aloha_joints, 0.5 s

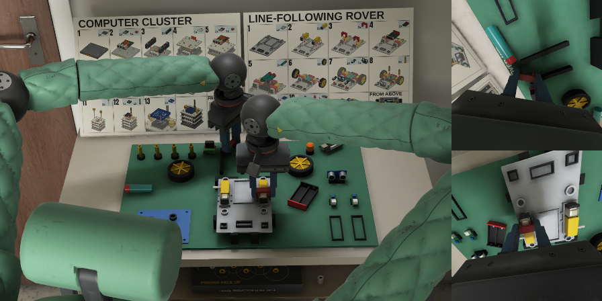R joints 124 40 -117 119 -70 75 59, 651 -126 61, 0 0 -100, -19 98 0, 30. L joints 107 22 -106 88 -74 82 -52, 836 -12 34, 0 0 -100, -91 42 0, 30. Torso joints 468. Camera -556 -355 1190, 75 19 -64, 21 -98 -4
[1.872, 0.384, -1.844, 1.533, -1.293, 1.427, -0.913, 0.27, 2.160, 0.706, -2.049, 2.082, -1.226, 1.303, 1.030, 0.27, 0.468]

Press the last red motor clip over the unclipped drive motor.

[1.872, 0.384, -1.844, 1.534, -1.294, 1.427, -0.913, 0.00, 2.177, 0.709, -2.033, 2.073, -1.202, 1.332, 1.012, 0.41, 0.468]
